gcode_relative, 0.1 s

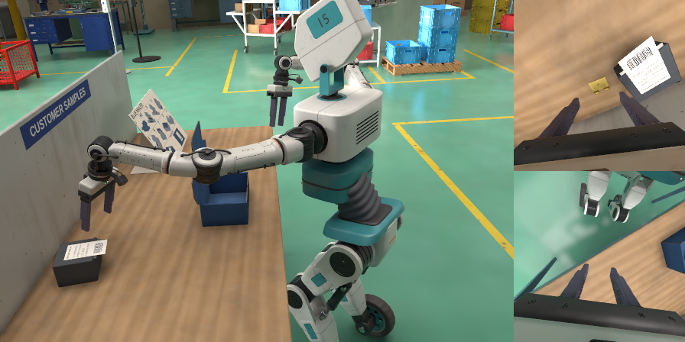R 431 -166 157, 0 25 -97, 0 97 25, 52. L 506 707 110, 32 8 -94, -29 96 -2, 96. Base. Camera -663 1332 820, 57 -70 -43, -79 -61 -6

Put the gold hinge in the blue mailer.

T2 G91 G1 X1.8 Y0.7 Z-1.0 A0.2 B-0.1 C0.3 S96.4
